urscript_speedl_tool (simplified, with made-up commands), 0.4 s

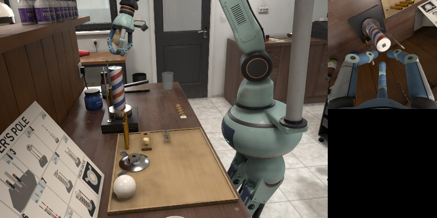R -193 177 1049, -26 92 -31, -66 -40 -64, 26, tips 0 -21 146, 19 11 147, -18 11 146. Base. Camera 494, -1 39 92, 100 3 0

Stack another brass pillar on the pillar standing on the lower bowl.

speedl(in_tool([0.181, 0.078, 0.135, 0.13, -0.10, 0.22]), a=5)
rq_move(208)
set_thumb([0.000, 0.000, 0.000])
set_index([0.000, 0.000, 0.000])
set_middle([0.000, 0.000, 0.000])
set_base([0.000, 0.000, 0.000])
